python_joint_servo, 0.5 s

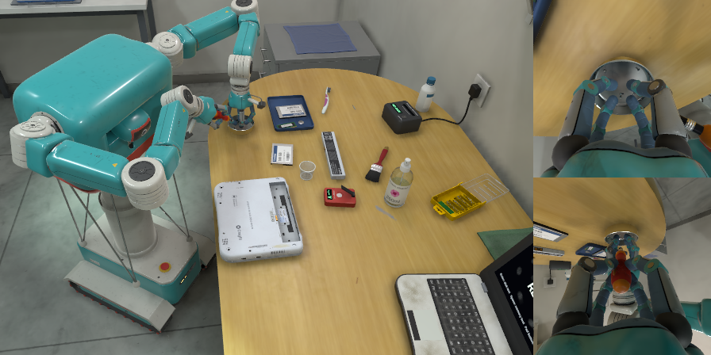R joints 95 19 -67 116 60 -57 0, 314 181 866, 12 75 -65, -58 59 56, 17, tips 0 -16 122, 14 0 122, 0 14 122, -16 0 122. L joints 81 87 -70 140 -85 81 16, 332 292 775, 0 0 -100, 58 -82 0, 22, tips 0 17 123, 18 0 123, 0 -18 123, -18 0 123. Torso joints 251. Base. Camera 921 -764 1674, -30 65 -69, 90 44 3
right.servo_j([1.662, 0.336, -1.168, 2.020, 1.046, -0.990, 0.000])
right.gripper.move(0.017)
right.move_thumb(0.000, -0.016, 0.122)
right.move_index(0.014, 0.000, 0.122)
right.move_middle(0.000, 0.014, 0.122)
right.move_ring(-0.016, 0.000, 0.122)
left.servo_j([1.410, 1.522, -1.225, 2.441, -1.486, 1.410, 0.283])
left.gripper.move(0.022)
left.move_thumb(0.000, 0.017, 0.123)
left.move_index(0.018, 0.000, 0.123)
left.move_middle(0.000, -0.018, 0.123)
left.move_ring(-0.018, 0.000, 0.123)
torso.move(0.251)
base.move(0.000, 0.000, 0.000)

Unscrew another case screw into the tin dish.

right.servo_j([1.659, 0.505, -0.982, 2.025, 1.390, -1.213, 0.490])
right.gripper.move(0.002)
right.move_thumb(0.000, 0.008, 0.106)
right.move_index(-0.017, 0.008, 0.099)
right.move_middle(0.006, -0.021, 0.093)
right.move_ring(0.014, 0.009, 0.101)
left.servo_j([1.413, 1.523, -1.223, 2.442, -1.483, 1.411, 0.283])
left.move_thumb(0.000, 0.018, 0.123)
left.move_index(0.018, 0.000, 0.124)
